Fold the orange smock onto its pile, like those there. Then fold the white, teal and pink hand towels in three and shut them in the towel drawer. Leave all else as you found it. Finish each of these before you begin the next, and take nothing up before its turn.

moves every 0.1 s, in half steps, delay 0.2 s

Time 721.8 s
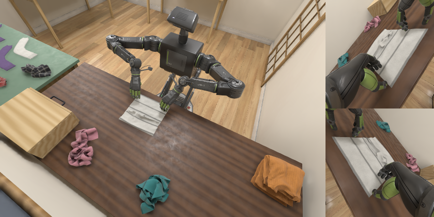C556 R468708423500600495499495400045t515517624i521577625m504577625r487578622l472580609e417660508 L518707397496600497581505558046t515484625i521423625m504423625r488423622l472421609e613649389

R502500497509508501500 L494502501505494493500
R505502493517514500500 L490506500510488485500
R504502491520516500500e510478455 L486508500513486485500
R504502491520518500500 L486510500513484485500
R504502491520518500500 L487510501513484485500
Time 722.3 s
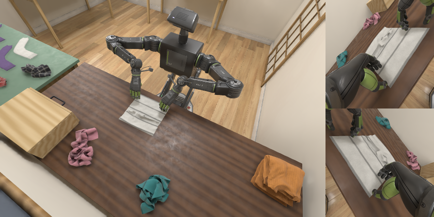C556 R468709422500600501494501400045t515517624i521577625m504577625r487578622l472580609e417658503 L517708397501600501579499562046t515484625i521423625m504423625r488423622l472421609e609648388

R506504492518516498500 L490508500512486487500
R503510495511508498500 L494512501506492492500e475494497
R503516500 L499516502
R502518501 L500518503500500500500
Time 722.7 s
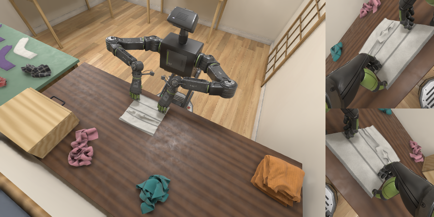C556 R469710420503599517481517403045t515517624i521577625m504577625r487578622l472580609e420655493 L514711397512599512569483570046t515484625i521423625m504423625r488423622l472421609e599647387

R502518501 L502518501
R502510501 L502510501
hold
L502498501
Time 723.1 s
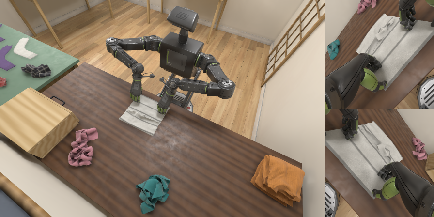C556 R469714420503598517481518403045t515517624i521577625m504577625r487578622l472580609e420657493 L514715397513598513569482570046t515484625i521423625m504423625r488423622l472421609e598648387

hold
R502498504 L503498502
R508498516 L508500513
R515500528 L514500525
R520500534 L519500531i501500500
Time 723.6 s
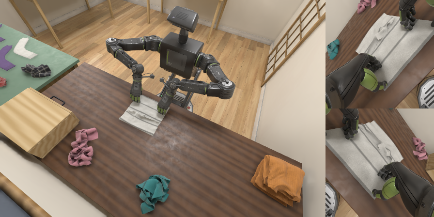C556 R469714421503598517481518403045t515517624i521577625m504577625r487578622l472580609e420657493 L514715398512598512569482570046t515484625i521423625m504423625r488423622l472421609e598648387

R520500534 L519498531
R520500534 L518496530
R520500534 L516496529
R520498534 L516496529
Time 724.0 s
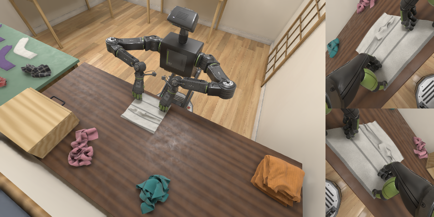C556 R473714428503599517481517403045t515517624i521577625m504577625r487578622l472580609e419657496 L518715404512598512569483570046t515484625i521423625m504423625r488423622l472421609e600648387

R520496534i500499500 L518498530
R518496533 L519500531
R518496530 L516500529
R512496518 L510500520
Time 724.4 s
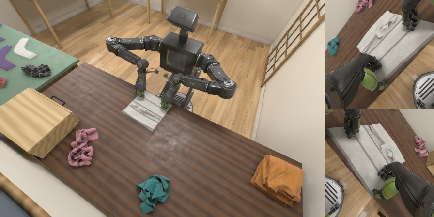C556 R477714435503598517481517403045t515517624i521577625m504577625r487578622l472580609e419657497 L521715410512598512569483570046t515484625i522423625m504423625r488423622l472421609e600648387

hold
R502498501
Li499500500
R500496500 L500496497
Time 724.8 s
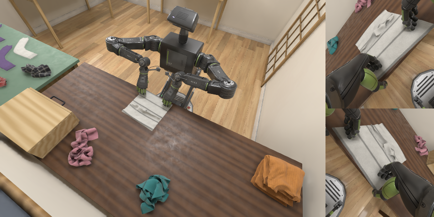C556 R479714438503598517481517403045t515517624i521576625m504577625r487578622l472580609e419657497 L523715413512598512569483570046t515484625i522423625m504423625r488423622l472421609e600648387

R496490495 L490490480
R494484491 L482482467
R497488493 L486486475
R500494497
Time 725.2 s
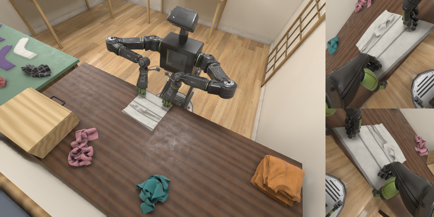C556 R478713437503598517481518403045t515517624i521576625m504577625r487578622l472580609e419656498 L521714411513598513569482570046t515484625i521423625m504423625r488423622l472421609e600648387

hold
hold
hold
hold
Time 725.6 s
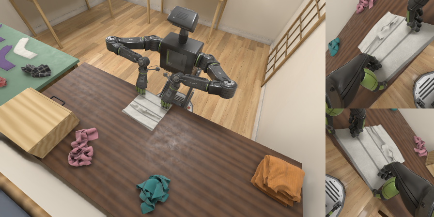C556 R478712436503598517481518403045t515517624i521576625m504577625r487578622l472580609e419656497 L520713408512598513569482570046t515484625i521423625m504423625r488423622l472421609e600647387

L500498500
R498498499 L500498497 B498500500
R497498493 L497498493 B496500500
R497498490 L496498492 B494500500
R495498487 L494496488 B492500500
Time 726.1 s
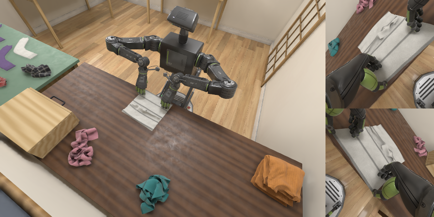C556 R478712436503598517481518403045t515517624i521576625m504577625r487578622l472580609e419656498 L520713408513598513569482570046t515484625i521423625m504423625r488423622l472421609e601648388

R492498484 L492498484 B490500500
R491498481 L491498481 B488499500
R489498477 L491498479e497496500 B487499499
R489498477 L489498477 B486499499
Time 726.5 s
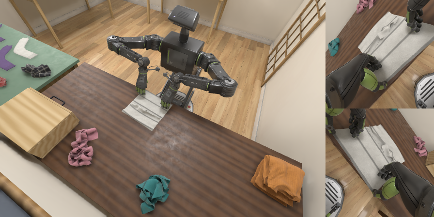C556 R478712436503598517481518403045t515517624i521576625m504577625r487578622l472580609e421656500 L520713408512598513569482570046t515484625i521423625m504423625r488423622l472421609e602648390

R489498475 L487498473 B485500500
R488498472 L487498473 B484500500
R488498472 L487498473 B484500500
R487498473 L487498473 B484499499
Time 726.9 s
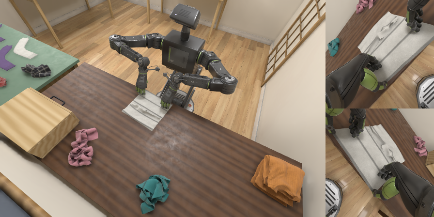C556 R478712436503598518481518403045t515517624i521576625m504577625r487578622l472580609e424657504 L520713408513598513569482570046t515484625i521423625m504423625r488423622l472421609e604648395

R486498475e505494489 L487498473 B484499500
R486498475 L487498476 B485499500
R489498475 L487498476 B486500500
R490498476 L490498476 B487500499
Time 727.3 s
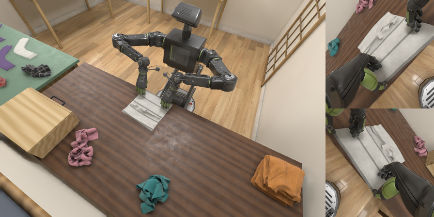C556 R478712437503598517481518403045t515517624i521576625m504577625r487578622l472580609e429656509 L520713409513598513569482570046t515484625i521423625m504423625r488423622l472421609e606649403

R491498479 L491498479 B488500499
R492498484 L492498484 B489499500
R492498487 L492498487 B491499500
R495498489 L495498489e494494501 B493500500
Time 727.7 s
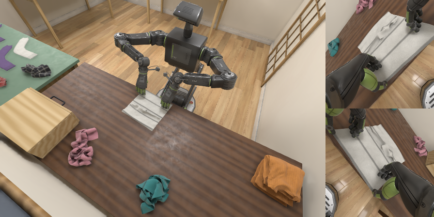C556 R478712436503598518480518404045t515517624i521576625m504577625r487578622l472580609e432657511 L520713408513598513569482570046t515484625i521423625m504423625r488423622l472421609e607650407

R496498492 L496498492 B495500500
R499500494 L499498494
hold
hold
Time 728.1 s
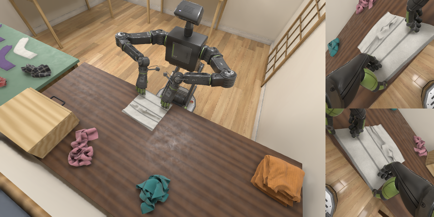C556 R478712437503598517481518404045t515517624i521576625m504577625r487578622l472580609e433657512 L520713409513598512569482570046t515484625i521423625m504423625r488423622l472421609e607649409

hold
hold
R502504501 L500506500
R500512500 L498512499
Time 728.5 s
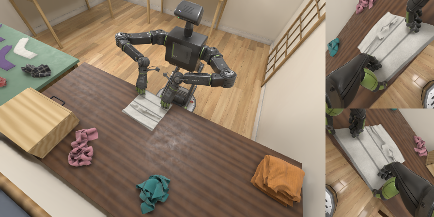C556 R478712436503598517481518404045t515517624i521576625m504577625r487578622l472580609e433657512 L520713408513598512569482570046t515484625i521423625m504423625r488423622l472421609e607649409

L498510499
R499502502
hold
L502498501
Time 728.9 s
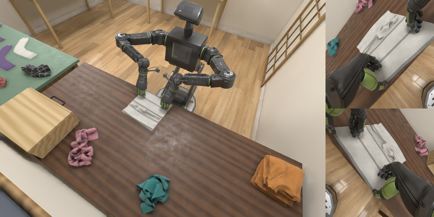C556 R478714436503598517480518404045t515517624i521576625m504577625r487578622l472580609e433658512 L519715408513598512569482570046t515484625i521423625m504423625r488423622l472421609e606650409

R502498501
L502500501
R502500501
R502502501 L502500501
L502502501
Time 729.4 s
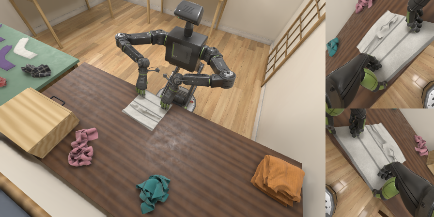C556 R478714436503598517480518404045t515517624i521576625m504577625r487578622l472580609e433658512 L519715408513598512569482570046t515484625i521423625m504423625r488423622l472421609e606650409

R502502501 Li501500500
Ri500501500
Rm500501500
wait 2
R502500504i501501501 L504500505
R503500507 L506500512
R504500508i501501501m500501500 L508500516i500500501
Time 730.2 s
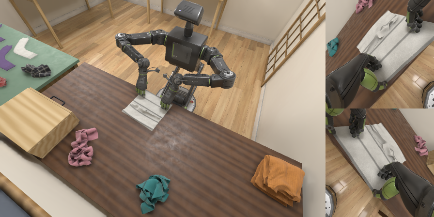C556 R478714436503599517480517403044t515517624i521576625m504576625r487578622l472580609e433658512 L520715408512599512569483570045t515484625i521423625m504423625r488423622l472421609e607650409

R506500509 L508500516
R505500511 L510500514
R505500511 L511500515
R505500511i500500499m500499500 L510500517
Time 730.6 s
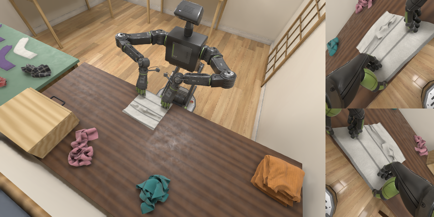C556 R478714437503599517480517403046t515517624i521577626m504577625r487578622l472580609e433658513 L521715410512599512569483570046t515484625i521423626m504423625r488423622l472421609e608650409

R506500509 L510498517
R504500508 L508498516i500501499
R504498508 L508498516
R503498510 L508498516
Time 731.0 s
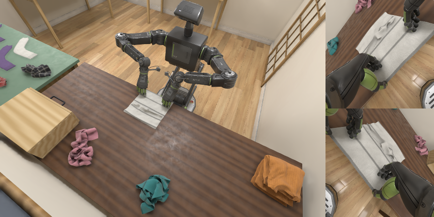C556 R479714439503598517480517403045t515517624i521577625m504577625r487578622l472580609e433658514 L523715413512598512569483570046t515484625i521423626m504423625r488423622l472421609e609650409

R503498510i500499500 L508498516
R504498508 L506498512
Ri499499500
hold
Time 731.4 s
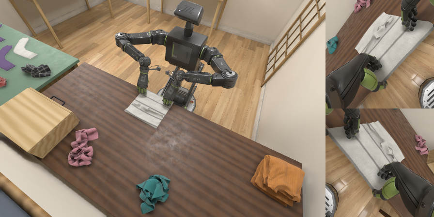C556 R480714441503598517480517404045t515517624i521577625m504577625r487578622l472580609e432658514 L524715416513598512569482570045t515484625i521424625m504423625r488423622l472421609e609650409

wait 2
R502500501
L502500501
R502502501
Ri501500500 L502502501
R502502504i501501501 L502502504i500499500
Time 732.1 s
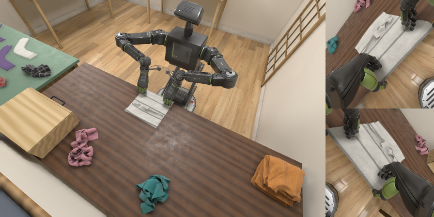C556 R480715441503598517480517403044t515517624i520576625m504576625r487578622l472580609e432658514 L524715417512598512569482570045t515484625i521424625m504423625r488423622l472421609e609650409

R503502507m500501501 L505502506
R506502509 L507502510i500499501
R507502510m500501500 L508500513
R506502512 L508500513
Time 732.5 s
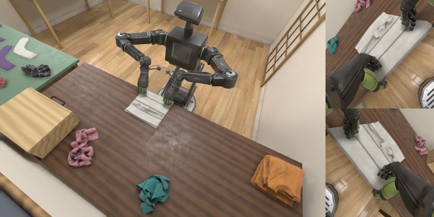C556 R480714441503599516480517403045t515517624i521577626m504577626r487578622l472580609e432658515 L525715417512599512569483570046t515484625i521423625m504423625r488423622l472421609e610650409

R505500511 L506502512
R504500508 L506502509
Li500501500
Rm500499500
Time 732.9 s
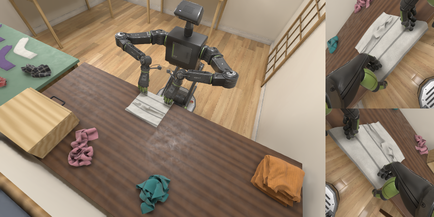C556 R481714443503599517480517403046t515517624i521577626m504577625r487578622l472580609e432658515 L526715419512599512569483570046t515484625i521422626m504423625r488423622l472421609e610650409

Ri500499499
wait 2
Li500501499
hold
Rm500501500
hold
Ri499500501
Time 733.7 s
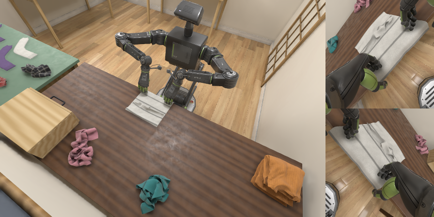C556 R481714443503598517480517403045t515517624i521577625m504576625r487578622l472580609e432658515 L526715419512599512569483570045t515484625i521424625m504423625r488423622l472421609e610650409

hold
Li500500501
hold
Ri500501500
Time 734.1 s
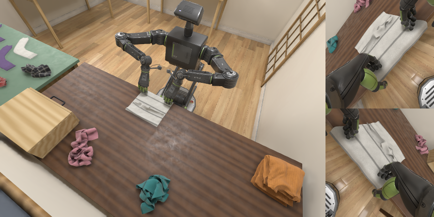C556 R481714443503598517481517403045t515517624i521576626m504577625r487578622l472580609e432658515 L526715419512598512569483570045t515484625i521423625m504423625r488423622l472421609e610650409

hold
hold
hold
hold
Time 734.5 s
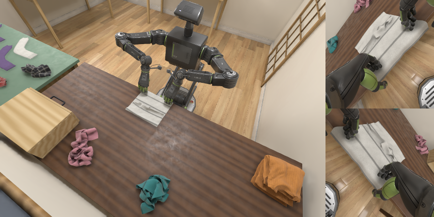C556 R481714443503598517480517403045t515517624i521576625m504577625r487578622l472580609e432658515 L526715419512599512569483570045t515484625i521424626m504423625r488423622l472421609e610650409

Ri501501500
hold
Li500499500
hold
R500500500 L500500500
R498500496 L500500497
R497500493i500502500 L498500496
R496502492 L496502495i500498500
R496502492 L496502495
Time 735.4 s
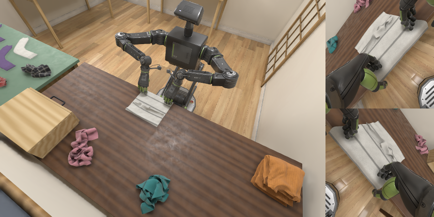C556 R481714442503598517480517403045t515517624i522576625m504577625r487578622l472580609e432658515 L526715419512598512570483570045t515484625i521425625m504423625r488423622l472421609e610650409

R496502492i499503500m500500501 L497500493i500496500
R497502493
Li500496501
Ri500503500
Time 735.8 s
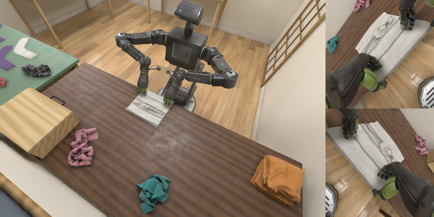C556 R480715440503598517480517403044t515517624i521576625m504575625r487578622l472580609e432659514 L525715418512598512569483570045t515484625i521424625m504423625r488423622l472421609e610650409

hold
Ri500503501m500503501
Ri500503501m500503500 Li501496500
R504500505494502501500 L504500501495498504500
R506500509486506502500m500503500 L508498503489496509500
R507498510479508505500i501503500 L509496504485494514500
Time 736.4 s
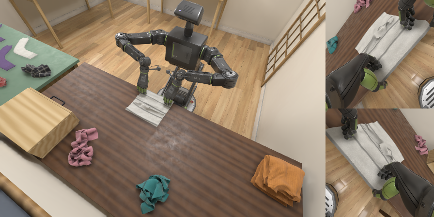C556 R480714440503599517480517403044t515517624i521576625m504576625r487578622l472580609e432659514 L525715418512598512570483570045t515484625i521424626m504423625r488423622l472421609e610650409

R509496511478510506500m500499500 L509494504484494516500i500501500
R509494511478510506500i500499500 L511494505483496517500i499502500
R506496512478508506500i500497500 L511496505483496517500i499503500
R505500511475508507500 L510498503481494516500
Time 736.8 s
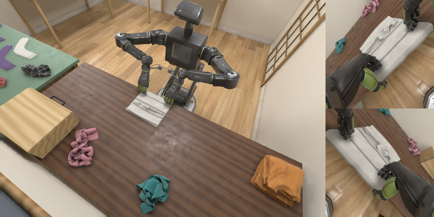C556 R481714442500600502474502404047t515517624i521580626m504578625r487578622l472580609e431661518 L526715418501600501568498574047t515484625i522421626m504423625r488423622l472421609e614652409

R503504510474508509500 L509502504478492516500i500501500
R501504508474508509500 L509506504477492518500
R501506508473508510500e499522504 L509506504477494518500e500520497
R501508508473508510500 L510506503478494516500
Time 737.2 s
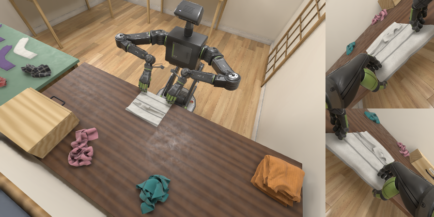C556 R481715443495599486469485406045t515517624i521577626m504577625r487578622l472580609e430664520 L528715418491599488564515575046t515484625i521423626m504423625r488423622l472421609e616655409

R501508508473506510500 L508508503478492516500
R501508508473506510500 L508510503477492518500
R500508507473508510500 L508508503476492520500
R501508506472506512500 L506508502476496520500
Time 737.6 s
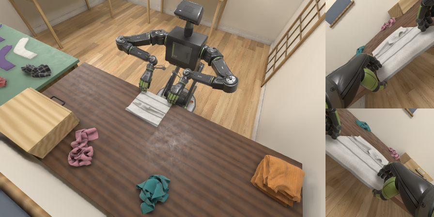C556 R481717444485592465466462414045t515517624i521577626m504577625r487578622l472580609e430672521 L529717418478592469556538574046t515484625i521423626m504423625r488423622l472421609e614663408

R502508504472500512500e504532501 L503508502477500518500e492532501
R503508502472496512500e503528507 L503510502476502517500e492532501
R500510503472496512500e503530510 L503510502474504519500e498542506
R499510502471496513500 L502510501474504519500e510552507
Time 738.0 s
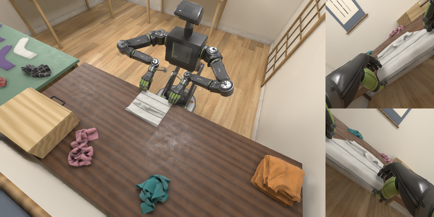C556 R481718444478583449467445424045t515517624i521577626m504577625r487578622l472580609e431678521 L530718418468583455548555568046t515484625i521423626m504423625r488423622l472421609e613670408

R500508500469496512500 L500508497474504519500e513556512
R498504496473498510500 L496504492477502518500e516550512
R496502492476498510500 L493502485478502516500e518542513
R496500492483500507500 L493500485485500511500e513528509
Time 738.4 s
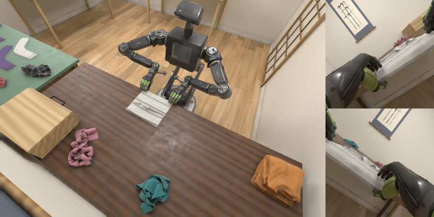C556 R480720444472566430476425439045t515517624i521577626m504577625r487578622l472580609e433686523 L529720417455566440540575553046t515484625i521423626m504423625r488423622l472421609e615683410

L497500493494500505500
hold
hold
hold
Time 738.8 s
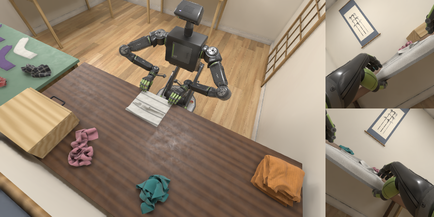C556 R479720442470558424479418447045t515517624i521577626m504577625r487578622l472580609e433688522 L528721414450558435535582546046t515484625i521423626m504423625r488423622l472421609e616686412

hold
hold
L498498499
hold
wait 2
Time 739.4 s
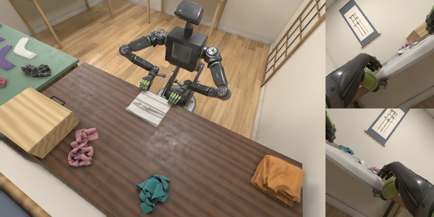C556 R479720442470558424479418446045t515517624i521577626m504577625r487578622l472580609e433688522 L528721414450558435535582546046t515484625i521423626m504423625r488423622l472421609e616686412

R502502501
R500506500 Le508508503
R500508500
R500508500 L502498501e514512505
R500506497 Le511512505
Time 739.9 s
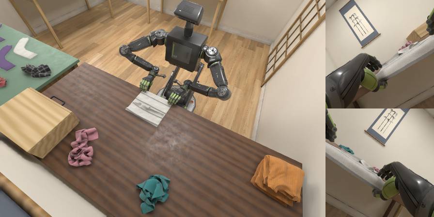C556 R479721442470558424479418446045t515517624i521577626m504577625r487578622l472580609e433688522 L528721414450558435535582546046t515484625i521423626m504423625r488423622l472421609e617687412

R497502493 L500498500
R496498492
R494498491 L500498497
R495498489
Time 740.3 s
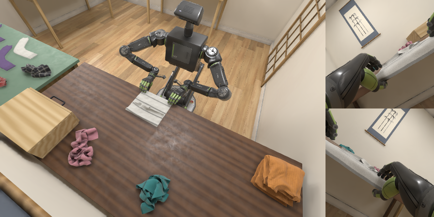C556 R478722441470558424479418446045t515517624i521577626m504577625r487578622l472580609e434689522 L528720414450558435535582546046t515484625i521423626m504423625r488423622l472421609e619689413

R495498489
R496496492 L498496499
R498492499 L498494499t499499500
R500488503 L500492500
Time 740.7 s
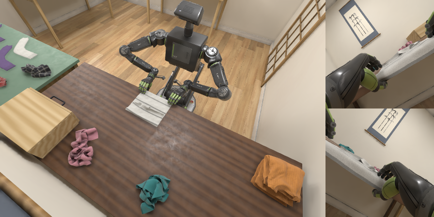C556 R477722439470558424479418446045t515517624i521577626m504577625r487578622l472580609e433688522 L528720414450558435535582546046t515484625i521423626m504423625r488423622l472421609e619689413

R504490505 L502492501t500497500
R505490506 L503494502
R504490508 L502494504t500496499
R504492508 L502494504
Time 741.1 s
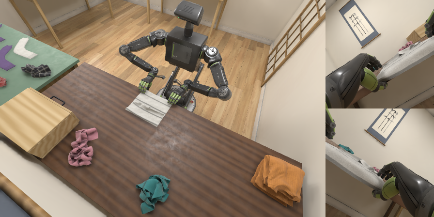C556 R478721439470558424479418446047t515515625i521577626m504577625r487578622l472580609e433687522 L528719414450558435535582546047t515485625i521423626m504423625r488423622l472421609e619688413

R504490508t500504500 L502494504
R504490508t500505499 L502494504
R504490505t500505499 L502494504t500501500
R504492505t499505499 L502494504t500502501
